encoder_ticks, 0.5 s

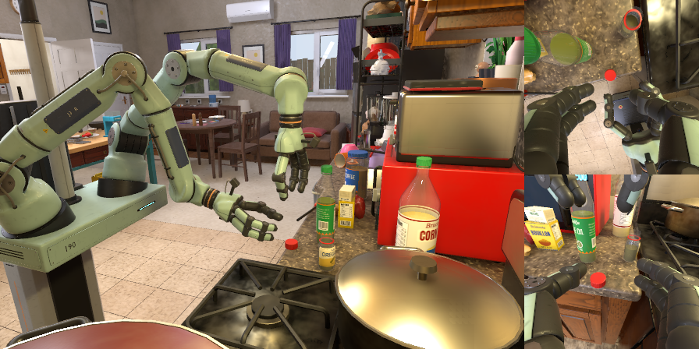R joints -45 62 -14 117 54 -72 99, 674 84 86, 94 11 -33, 12 -99 0, 79, tips 0 -52 177, 15 50 178, -15 50 178. L joints -28 54 -31 59 -21 88 61, 719 116 185, -1 0 -100, -17 -98 0, 54, tips 0 39 176, 15 -37 178, -15 -37 178. Torso joints 584. Camera 985 -756 497, -36 89 -28, 93 36 -3
1538,2756,1889,3384,2667,1229,3171,79,0,-52,177,15,50,178,-15,50,178,1729,2666,1696,2723,1813,3052,2738,54,0,39,176,15,-37,178,-15,-37,178,584

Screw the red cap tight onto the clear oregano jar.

1493,2807,1879,3407,2813,1102,3265,79,0,-52,177,15,50,178,-15,50,178,1755,2715,1717,2812,1886,2867,2800,54,0,39,176,15,-37,178,-15,-37,178,584
